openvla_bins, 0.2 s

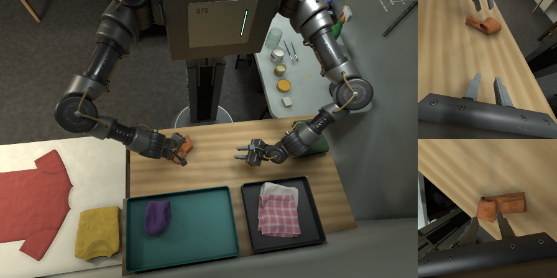R -127 31 1009, 22 0 97, -54 83 13, 40. L 134 64 1009, -69 6 72, 32 -87 37, 30. Base. Camera 1831, 5 -38 -92

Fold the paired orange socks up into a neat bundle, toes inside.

133 123 130 107 115 133 93 128 128 128 128 128 128 71 128 128 128
